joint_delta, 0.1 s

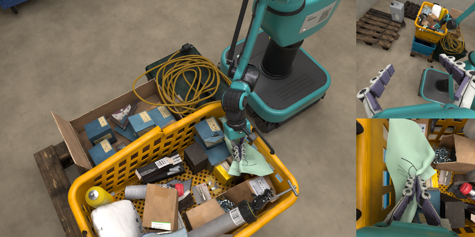R joints 59 66 164 20 72 -50, 412 -640 156, 44 -9 -89, -20 -98 0, 2. L joints 12 11 116 49 94 111, 509 84 590, 9 -75 -66, -87 -39 32, 116. Torso joints 33. Camera 646 -1021 1206, -41 23 -88, 53 85 -3

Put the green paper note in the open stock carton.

R505450460502502495502 L501500500500500500500
